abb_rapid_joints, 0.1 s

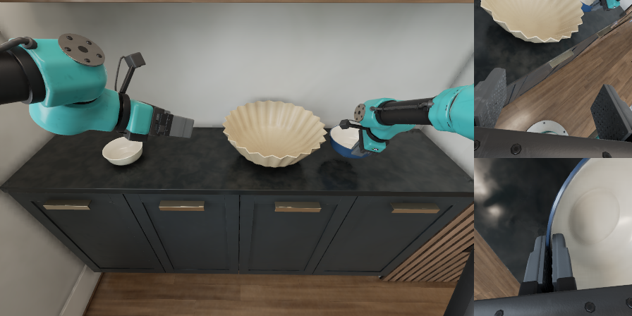R joints 2 32 91 -17 40 101, 701 -344 111, 30 14 -95, 95 -10 29, 5. L joints -14 -10 120 30 31 134, 442 197 351, 58 -63 -52, -62 -76 22, 94. Camera 53 10 613, 74 9 -67, 12 -99 0
T_ROB_R: MoveAbsJ [2.1,32.4,91.2,-17.0,39.6,100.9], vmax, fine, tool0;
T_ROB_R: g_MoveTo 4.7;
T_ROB_L: MoveAbsJ [-14.2,-10.5,119.7,29.9,30.8,134.2], vmax, fine, tool0;
T_ROB_L: g_MoveTo 94.0;

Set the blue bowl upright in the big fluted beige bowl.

T_ROB_R: MoveAbsJ [0.0,29.5,88.2,-15.7,44.8,100.3], vmax, fine, tool0;
T_ROB_R: g_MoveTo 0.0;
